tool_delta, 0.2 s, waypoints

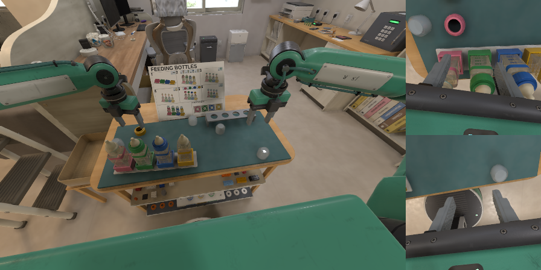R 205 348 364, 0 100 1, 99 0 16, 61. L -282 385 381, 0 100 0, 99 0 -12, 71. Base. Camera 1286, 0 76 64, 100 0 0

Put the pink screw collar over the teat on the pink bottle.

R500500500 L507485527500500447500 B500500500
